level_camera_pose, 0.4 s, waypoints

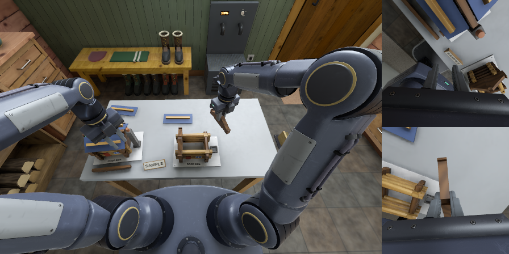R 137 543 417, 0 100 0, 88 0 47, 16. L -263 486 256, 16 98 -12, 61 0 79, 26. Base. Camera 693, 0 83 55, 100 0 0
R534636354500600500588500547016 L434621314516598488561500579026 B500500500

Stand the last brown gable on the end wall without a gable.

R524634338500600500598500519000 L415626309524597492533500594026
